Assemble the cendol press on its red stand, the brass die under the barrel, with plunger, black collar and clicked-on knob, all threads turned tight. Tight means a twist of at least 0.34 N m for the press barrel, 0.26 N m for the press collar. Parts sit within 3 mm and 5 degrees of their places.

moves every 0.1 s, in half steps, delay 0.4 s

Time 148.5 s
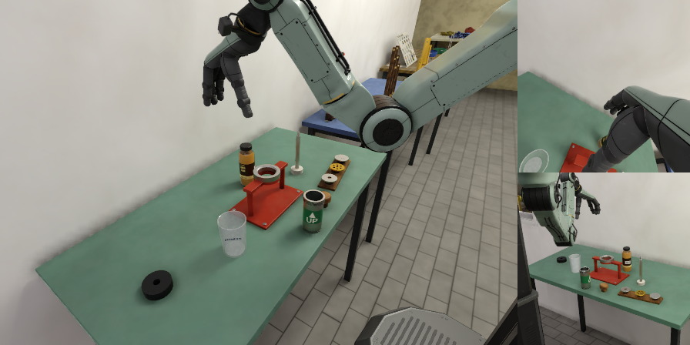C531 R479554412500600500429500570115t519487648i527625649m505626650r484626645e562560390

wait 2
Ri501500500m501500500r500488501
Ri502500500m502500500r500451492
Ri503500500m502500500r502430465
Rm502500500r503439437
Rr504471444
hold
Rr500500491
hold
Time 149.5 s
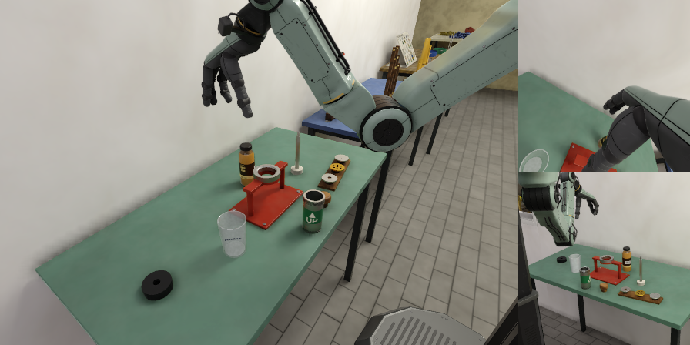C531 R479554412500600500429500570115t519487648i529625649m507626650r483578637e562560390

R500496500
R500484500e500484500
R500468500e502468500
R500456500e500458500
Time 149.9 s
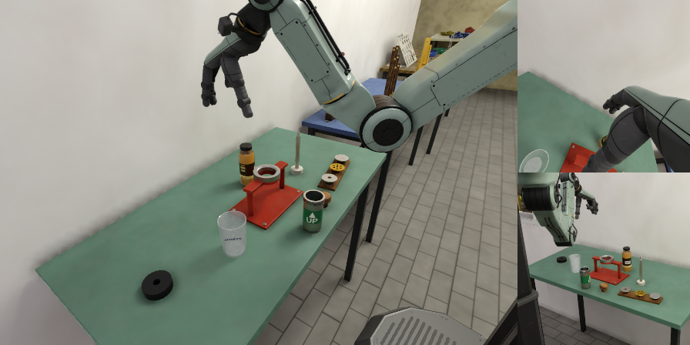C531 R479554412500600500429500570115t519487647i530625649m508626650r487549581e562560390

R502450500e496454501
R502450500e496454501
R500456500e498458500
R500462500e500462500
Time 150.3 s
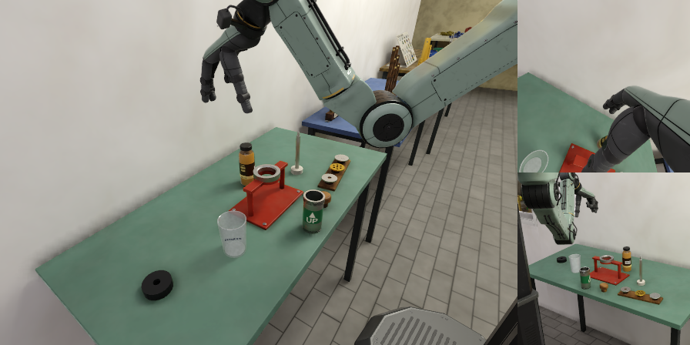C531 R479550412500600500429500570115t519487647i530625649m508626650r487549580e561556390

R500462500e500462500
R500460500e500460500
R500460500e500460500
R500462500e502462500
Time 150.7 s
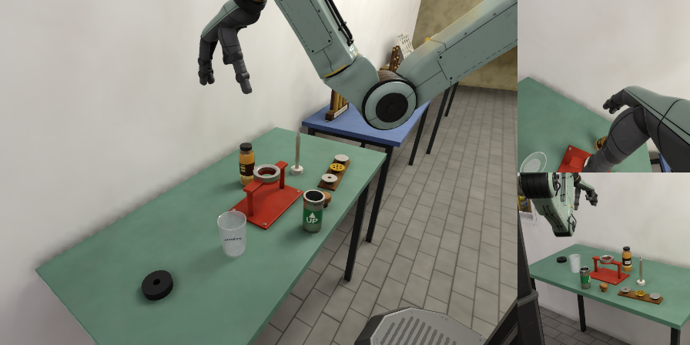C531 R479540412500600500429500570115t519487647i530625649m508626650r487549580e561546390

R500466502e504464499
R500474502e506468501
R500488500
hold
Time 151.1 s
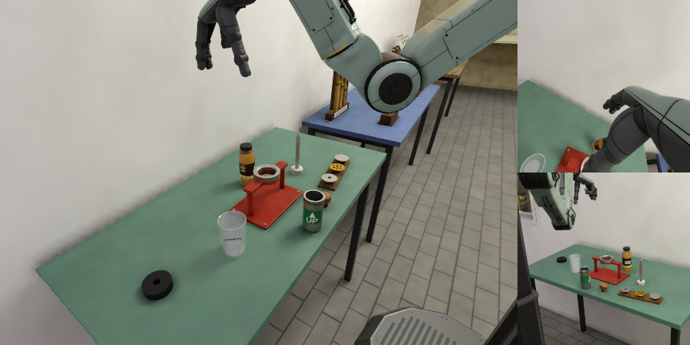C531 R479531412500600500429500570115t519487647i530625649m508626650r487549580e561538390

hold
hold
hold
R521506514500500502500t500501501i500496501m500499500
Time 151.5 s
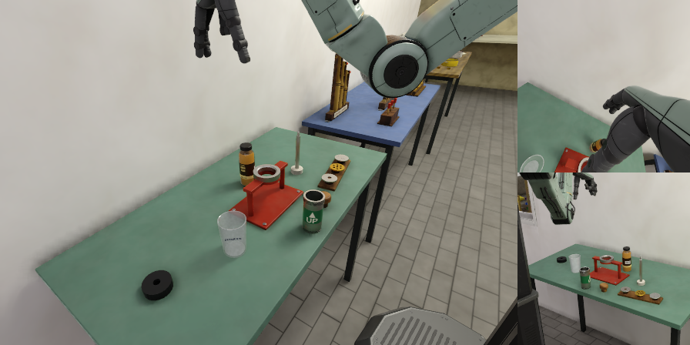C531 R479525412500600500429500570115t519487647i530625649m508626650r487549580e562531390

R541518531501500504500t500505501i500493501m500495500
R558532546504500507500t500508501i500490501m500492500
R570540554504500511500t500510501i500490500m500490500
R574546555505500513500t500510501i500490500m500489500
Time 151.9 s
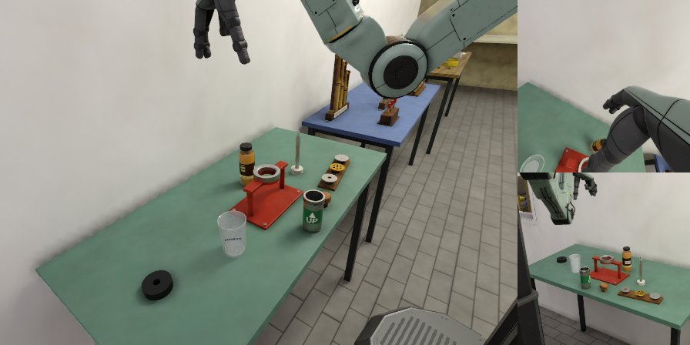C531 R479526412500600500429500570115t519487647i530625649m508626650r487549580e562532390

R574550553507500515500i500491499m500489500
R571552551507500517500t500505499i500497500m500495500
R569554552508500519500t500503498i500497500m500495500
R569556552509502517500t500506499m500496500
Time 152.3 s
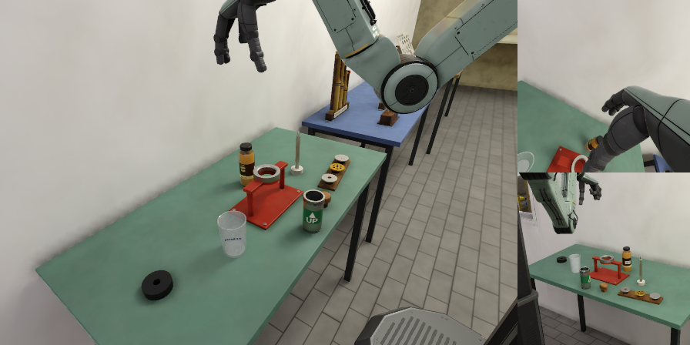C531 R490532421494600502429494570103t519494648i530614650m508618650r487549580e573543394

R569556552509502515500t500505501i500493500m500494500r500500498
R567556550509500513500t500499500i501500500m500499500r500500499
R567558550508502509500t500501500i501501500
R565560548507502503500t500510500i500497500m500495500r500500499
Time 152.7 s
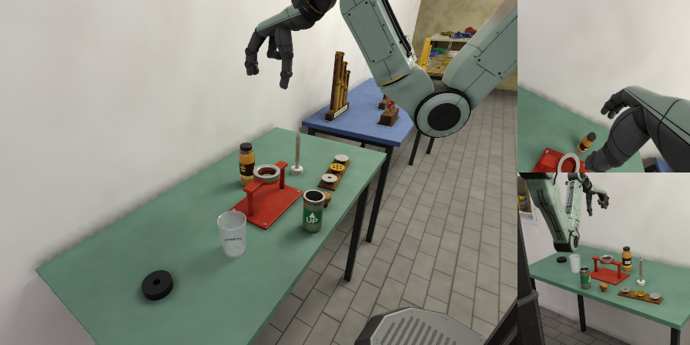C531 R505543432481598507430481569086t520503649i530607650m508609650r487549580e596557396

R561562549506502501500t500498500i500501500m501500500r500500501
R560564547506502499500t500499500i500501500m500501500
R560564547505502495500t500496499m500503500
R560564547505502495500
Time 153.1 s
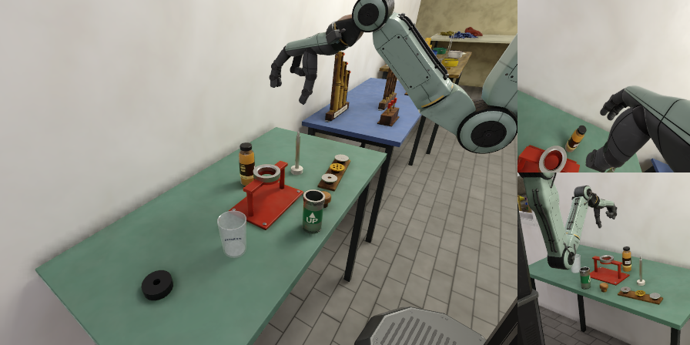C531 R520556444472595514433470568080t520505649i531604650m508605650r487549579e621565392

R558564546505500495500
R558566544503500495500
R556568544503502495500
R554572544503502493500
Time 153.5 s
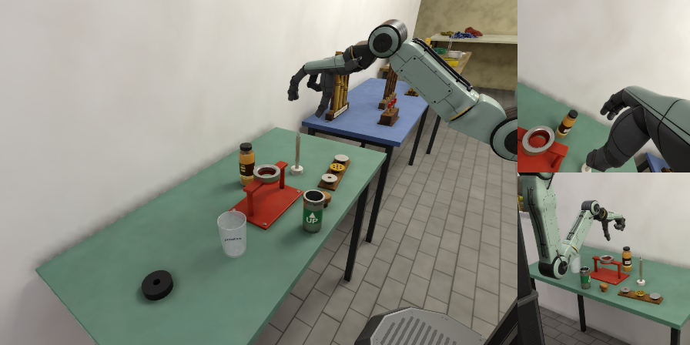C531 R534569454473595518434468568079t519507649i531605650m508605650r487549580e636567387

R551574543500502490500
R549574543498502488500
R549576541495502487500
R547578540493502487500
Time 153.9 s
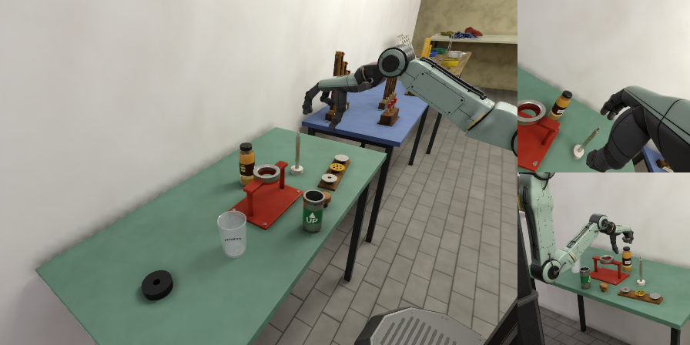C531 R547584464476595520433469567079t520507648i531605650m508605650r487549580e644567380

R542580537494500489500
R539580533494500491500
R534580528495502493500
R527568521
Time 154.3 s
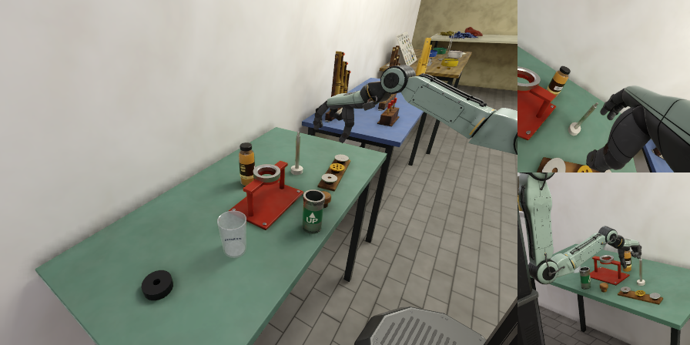C531 R558601474484597518431476568079t520507648i531605650m508605650r487549580e644567379

R517550515
R509528506
R504512501
hold
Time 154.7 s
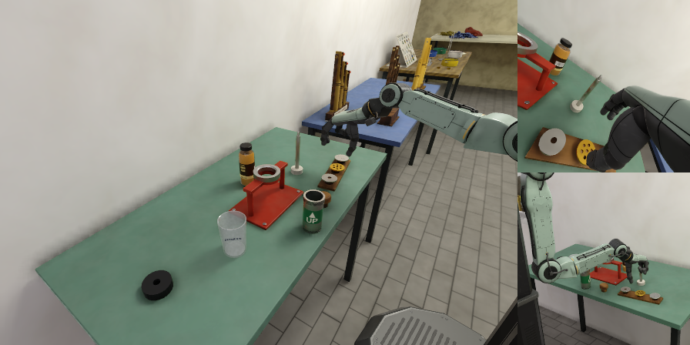C531 R567619481490599513430484570079t520507648i531605650m508605650r487549580e641567381

R502502500
hold
hold
hold
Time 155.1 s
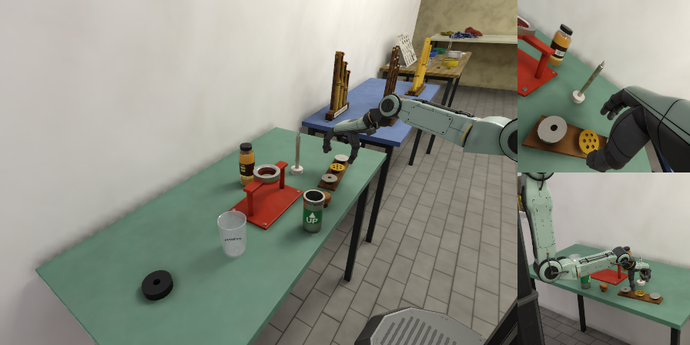C531 R570626483491599513430485570079t520507648i531605650m508605650r487549580e640567382

R498510502495500497500t500505500i500497500m500496500
R497522505491500494500t500507500i500496500m500495500
R497530505488500492500i500496500m500495500
R497536505488500492500t500505500i500496500m500495500
R499538504491500494500t500505500i500496500m500495500
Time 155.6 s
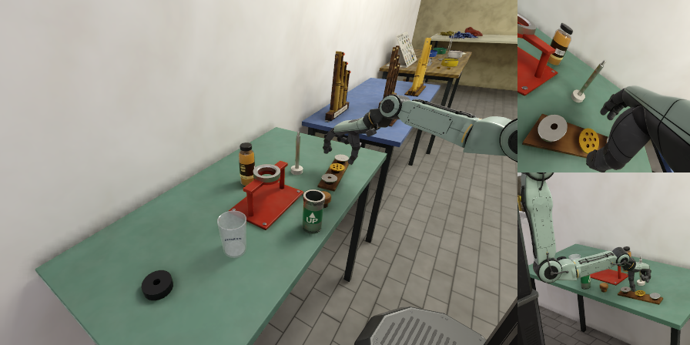C531 R570627483491599512430485570079t520507648i531605650m508605650r487549580e640567382

R498532502495500495500i500495500m500495500
R500524500t500504500i500495500m500495500
R500516500t500503500i500495500m500495500
R500510500t500504500i500495500m500495500
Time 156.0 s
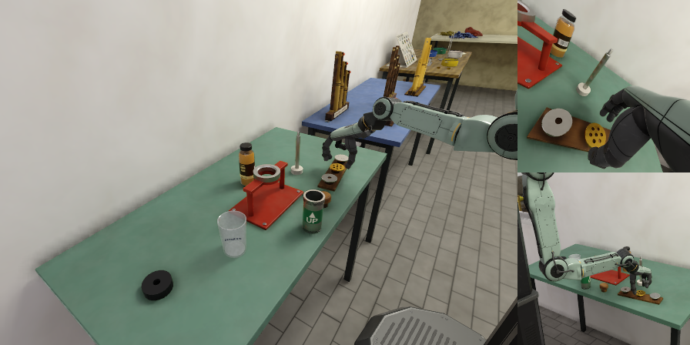C531 R570634483497600504429495571066t520514648i531600650m508598650r487549580e637567387

Ri500495500m500495500
R500502500t500504500i500494500m500495500
Rt500499500i500494500m500499500
R500500500498500500500t499500500i500499500m500499500
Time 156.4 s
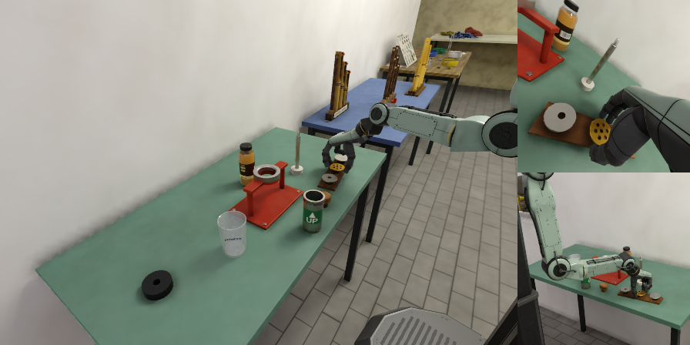C531 R570639483499600502429498571055t520519648i531594650m508592650r487549580e636567390

Rt500505499i499498499m500497499r500500499
Rt501512499i499497499m500495499r500500496
R500496498500498500500t501514498i499495499m500494498
R493476493502494500500r500500496
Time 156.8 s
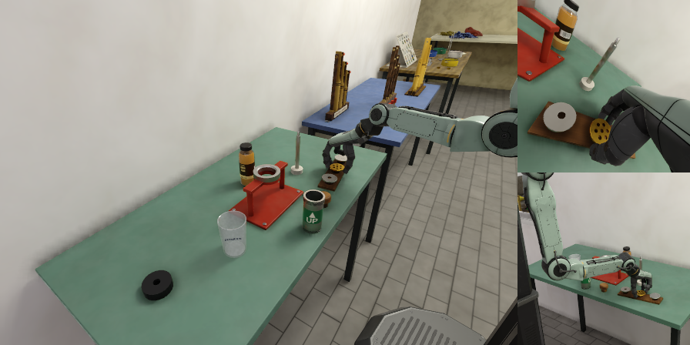C531 R570640483498600502429497571050t520519649i531588650m508589650r487549580e636567390

R484456489504488501500t501513498i500493499m500493498r500500497
R469444478509478506500r500500497
R455444468512472510500r500500497
R452452465514472511500r500501497
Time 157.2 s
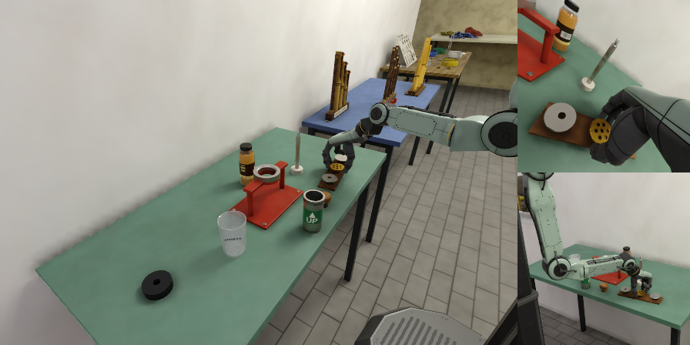C531 R570639483498600501429498570048t520521648i530589650m508588650r487549576e636567390

R452460465517472513500
R452466465517472513500r500501497
R452468463517470513500
R450470465514468511500r500501497
